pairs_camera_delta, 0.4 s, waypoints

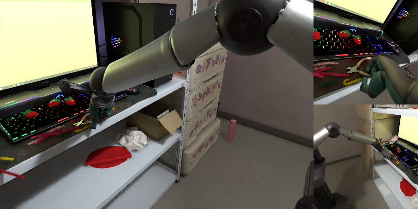R -215 69 687, -25 87 42, -18 -47 87, 8, tips 18 30 106, 18 63 107, 6 44 74, -10 40 66, -21 39 60. Camera 374, 2 -89 -45

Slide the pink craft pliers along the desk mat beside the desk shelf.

position x=+0 y=+2 z=+1 rotation rx=+0.0 ry=+0.0 rz=-0.1 grip=-7 thumb thumb_x=+0 thumb_y=+5 thumb_z=+0 index index_x=+1 index_y=-4 index_z=+1 middle middle_x=+0 middle_y=+0 middle_z=+0 ring ring_x=+0 ring_y=+0 ring_z=+0 little little_x=+0 little_y=+0 little_z=+0
